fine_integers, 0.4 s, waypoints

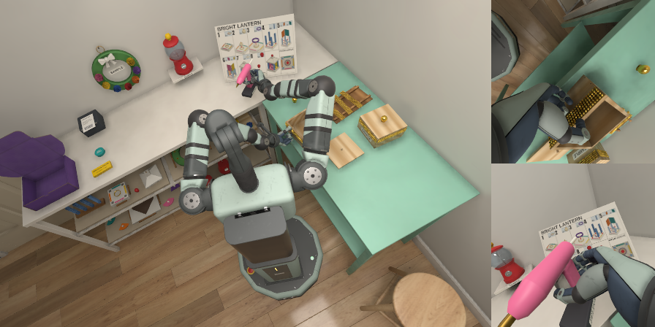R 677 -72 204, 52 78 -33, 83 -55 1, 46, tips 12 8 104, 17 67 106, 4 67 105, -11 67 102. L 408 -219 61, 43 -90 -1, 1 -1 100, 20, tips 14 -17 90, 14 -62 91, 5 -37 61, -8 -33 54. Base. Camera -341 -98 1173, 49 10 -86, -15 -97 -20
67715,-7219,20396,-19355,-10424,-13749,4553,1236,844,10445,1748,6651,10573,366,6663,10545,-1077,6714,10209,40754,-21914,6086,15558,3529,3486,2004,1387,-1657,9039,1375,-6176,9135,533,-3668,6124,-817,-3294,5436,0,0,0

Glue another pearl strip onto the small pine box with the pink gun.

67713,-7226,20815,-19353,-10422,-13752,3075,1355,1838,10365,1753,6194,10469,321,6277,10478,-1066,6548,10155,40247,-20042,6443,15621,3330,3623,2015,1386,-1685,9017,1366,-6189,9120,534,-3670,6179,-817,-3335,5545,7,-3,0
